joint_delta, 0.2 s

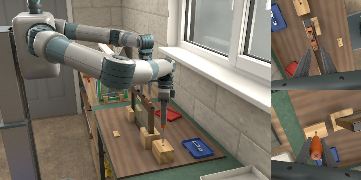R joints 78 61 -91 105 -99 81 -108, 561 -392 215, -1 0 -100, 45 89 -1, 27. L joints 80 -8 -83 79 -102 96 -13, 544 -191 286, 0 0 -100, -99 16 0, 30. Torso joints 834. Base. Camera 122 -1388 782, 27 89 -36, 95 -30 -1

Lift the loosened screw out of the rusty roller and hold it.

R486497496494489485499490 B500500500
